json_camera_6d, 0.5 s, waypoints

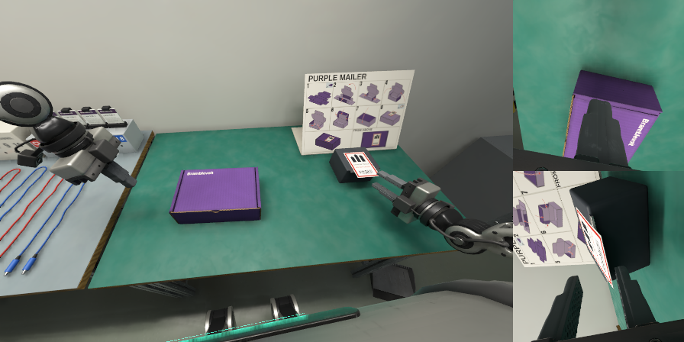R 376 29 529, -35 -52 78, 3 83 56, 34. L -308 26 419, 26 61 75, -5 -76 64, 0. Base. Head -9 50. Camera 518, 0 -64 -76
{"right": {"position": [0.376, 0.029, 0.529], "rotation": [0.936, -0.221, 0.275, 0.029, 0.826, 0.562], "gripper": 0.034}, "left": {"position": [-0.308, 0.026, 0.419], "rotation": [-0.964, 0.207, 0.167, -0.053, -0.764, 0.643], "gripper": 0.000}, "base": [0.000, 0.000, 0.000], "head": [-0.155, 0.871]}

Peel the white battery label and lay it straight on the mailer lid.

{"right": {"position": [0.374, 0.012, 0.561], "rotation": [0.934, -0.222, 0.280, 0.027, 0.825, 0.564], "gripper": 0.031}, "left": {"position": [-0.307, 0.026, 0.418], "rotation": [-0.964, 0.207, 0.167, -0.053, -0.764, 0.643], "gripper": 0.000}, "base": [0.000, 0.000, -0.001], "head": [-0.155, 0.871]}
